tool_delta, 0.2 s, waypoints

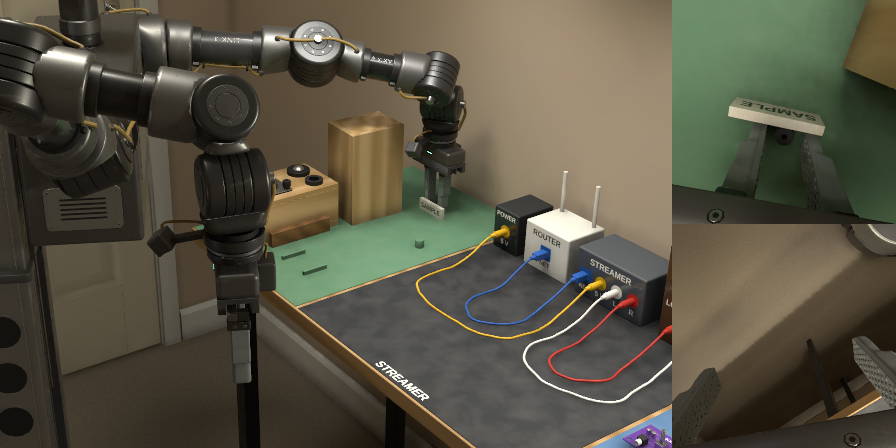R -113 710 1125, 0 100 0, -13 0 99, 110. L 206 955 2061, -1 100 0, -57 0 82, 30. Camera 1782, 0 44 90, 100 0 0

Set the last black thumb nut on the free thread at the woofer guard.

R500500500 L499500508500500500500
